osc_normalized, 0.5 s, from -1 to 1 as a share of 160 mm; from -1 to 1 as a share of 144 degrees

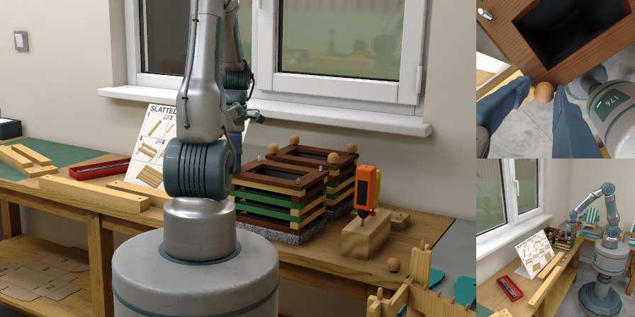R 436 24 186, -1 0 -100, -94 -33 0, 43. Base. Camera -1107 -351 647, 94 22 -27, 23 -97 0

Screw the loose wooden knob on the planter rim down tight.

[0.080, -0.034, -0.001, 0.001, 0.000, 0.335, 0.57, 0.000, 0.000, 0.000]
